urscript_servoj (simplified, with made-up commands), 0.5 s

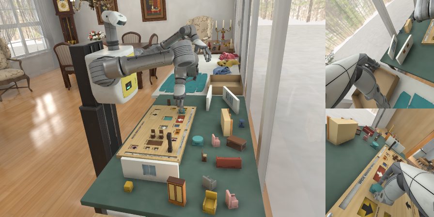R joints 104 8 -101 89 -74 97 5, 408 60 42, -1 -1 -100, 1 -100 1, 11, tips 16 33 134, 17 71 135, 7 49 67, -11 46 60. L joints -5 81 34 115 99 -83 -7, 473 541 235, 0 0 -100, -87 50 0, 104, tips 9 10 133, 25 -112 135, 6 -113 135, -11 -113 131. Torso joints 638. Base. Camera 645 -1125 596, -26 87 -41, 96 25 -8
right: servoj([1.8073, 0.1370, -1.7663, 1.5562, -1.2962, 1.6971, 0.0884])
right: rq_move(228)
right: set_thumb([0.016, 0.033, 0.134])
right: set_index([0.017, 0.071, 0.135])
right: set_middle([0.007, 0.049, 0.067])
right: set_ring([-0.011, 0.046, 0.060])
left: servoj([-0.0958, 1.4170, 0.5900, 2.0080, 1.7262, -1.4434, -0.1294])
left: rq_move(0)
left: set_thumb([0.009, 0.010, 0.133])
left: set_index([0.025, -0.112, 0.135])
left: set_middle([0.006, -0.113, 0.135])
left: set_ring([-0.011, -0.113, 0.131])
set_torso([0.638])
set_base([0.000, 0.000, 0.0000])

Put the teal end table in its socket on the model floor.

right: servoj([1.8247, 0.1469, -1.7499, 1.5628, -1.2788, 1.7119, 0.0898])
right: rq_move(210)
right: set_thumb([0.014, 0.027, 0.134])
right: set_index([0.017, 0.076, 0.135])
right: set_middle([0.007, 0.048, 0.070])
right: set_ring([-0.011, 0.045, 0.062])
left: servoj([-0.0965, 1.4167, 0.5916, 2.0089, 1.7263, -1.4440, -0.1290])
set_base([0.000, 0.000, 0.0004])
